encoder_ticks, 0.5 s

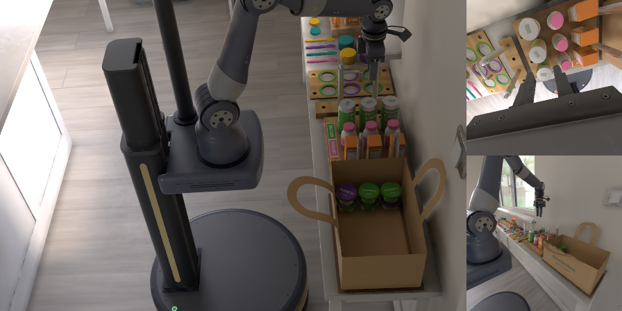R joints -15 29 78 -1 73 16, 506 120 273, 0 -1 -100, -1 -100 1, 33. Torso joints 497. Base. Camera 257 -1338 1468, -9 69 -72, 99 2 -11
1874,2376,2936,2042,2883,2228,33,497,0,0,2048

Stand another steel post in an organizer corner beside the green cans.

1741,2517,2753,2046,2923,2359,36,497,0,0,2048
